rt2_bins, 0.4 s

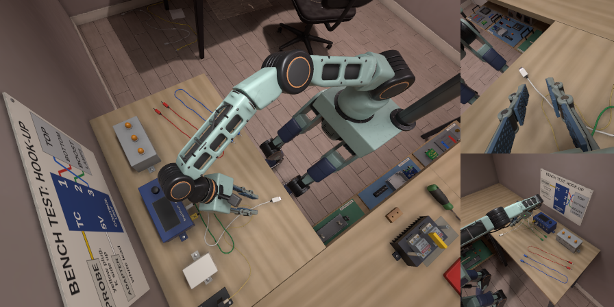R 537 84 97, -57 44 -70, 63 78 -2, 35. Camera 682 101 744, -26 -28 -93, -84 54 7

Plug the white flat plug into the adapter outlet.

0 117 137 125 129 129 187 190
